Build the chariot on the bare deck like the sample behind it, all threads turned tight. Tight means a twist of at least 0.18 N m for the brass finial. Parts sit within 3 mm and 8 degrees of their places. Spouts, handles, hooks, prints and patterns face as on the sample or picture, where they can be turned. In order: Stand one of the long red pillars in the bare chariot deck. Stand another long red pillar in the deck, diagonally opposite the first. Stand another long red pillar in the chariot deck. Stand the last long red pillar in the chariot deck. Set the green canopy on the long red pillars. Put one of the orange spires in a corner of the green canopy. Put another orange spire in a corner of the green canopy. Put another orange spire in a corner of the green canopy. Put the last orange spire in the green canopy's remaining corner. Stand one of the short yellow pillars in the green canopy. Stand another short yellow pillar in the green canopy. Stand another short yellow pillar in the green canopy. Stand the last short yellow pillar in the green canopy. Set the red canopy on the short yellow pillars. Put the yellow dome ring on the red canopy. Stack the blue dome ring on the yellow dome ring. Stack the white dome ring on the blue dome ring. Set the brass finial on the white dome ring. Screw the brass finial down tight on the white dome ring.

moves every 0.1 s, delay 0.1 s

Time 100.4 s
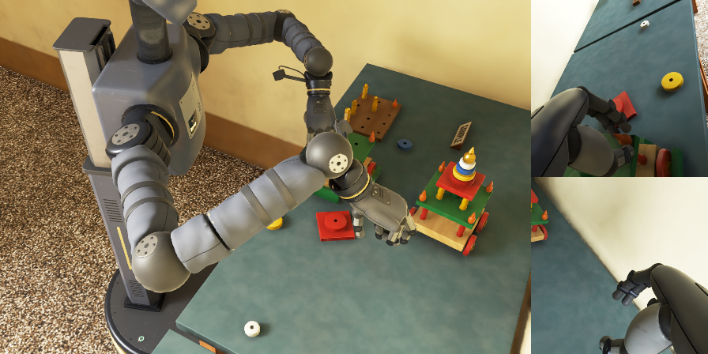C546 R552696402500600500599500485048t515516624i523578625m506579625r490540566l479539559e460678374 L531743512499600492496508600015t515467624i524438625m506437625r490457556l478458551e513714614

L500487500t500505500i499496500r500500505l500501503
L500482500r500500503l501501505
L500478500r500500502
L499475500r500500502l501501504
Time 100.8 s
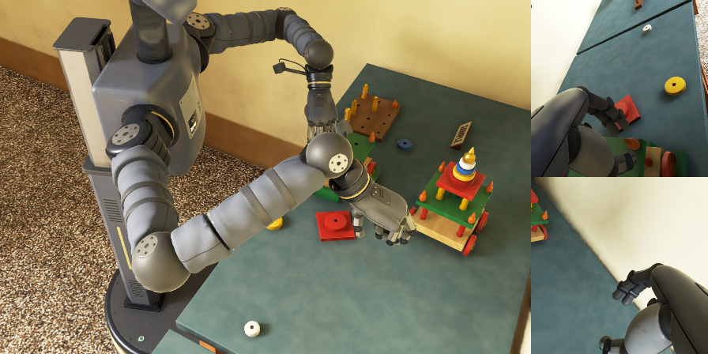C546 R552696402500600500599500485048t515516624i523578625m506579625r490540566l479539559e460678374 L531737512499600492496508600027t515474624i524432625m506432625r490459562l479461557e515712614

L499475500r500500502
L500483500r500500502l500500501
Lr500500502
hold
